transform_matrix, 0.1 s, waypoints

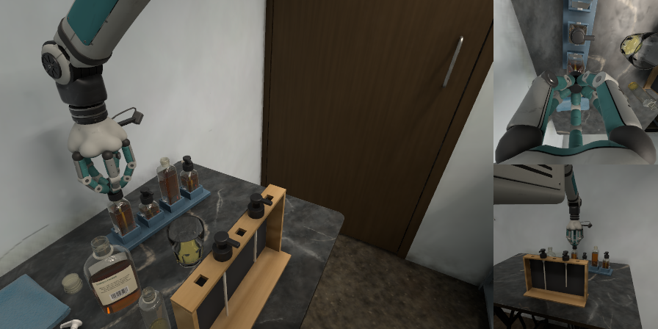R 752 145 170, 0 0 -100, -67 74 0, 16, tips 0 -16 146, 16 -4 146, 9 13 146, -10 14 146, -15 -4 146. Base. Camera 221 346 518, 53 -67 -53, -78 -62 0
matrix: -0.745 -0.667 0.001 0.752 -0.667 0.745 0.001 0.145 -0.001 0.000 -1.000 0.170; gripper: 0.016; thumb: 0.000 -0.016 0.146; index: 0.016 -0.004 0.146; middle: 0.009 0.013 0.146; ring: -0.010 0.014 0.146; little: -0.015 -0.004 0.146
base: 0.000 0.000 0.000

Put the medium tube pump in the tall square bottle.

matrix: -0.715 -0.699 0.000 0.752 -0.699 0.715 0.000 0.145 0.001 0.000 -1.000 0.177; gripper: 0.001; thumb: 0.001 -0.010 0.143; index: 0.009 0.001 0.141; middle: 0.002 0.003 0.140; ring: -0.006 0.010 0.143; little: -0.005 -0.004 0.141
